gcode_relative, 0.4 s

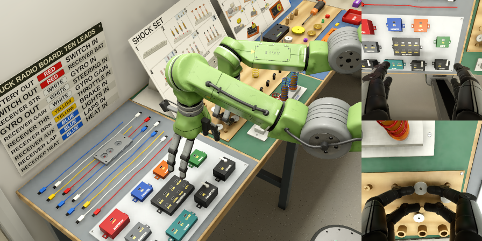R 546 29 9, 0 0 -100, 0 100 0, 21, tips 19 -20 130, 18 17 130, -18 11 129, -18 -11 128. L 472 312 151, 0 0 -100, 0 -100 0, 126, tips 18 74 147, 18 -74 147, -18 -74 147, -18 74 147. Base. Camera 34 832 910, 49 -54 -69, -79 -61 -8

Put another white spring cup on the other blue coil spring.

T1 G91 G1 X0.2 Y0.5 Z11.3 A0.0 B0.0 C0.0 S6.3
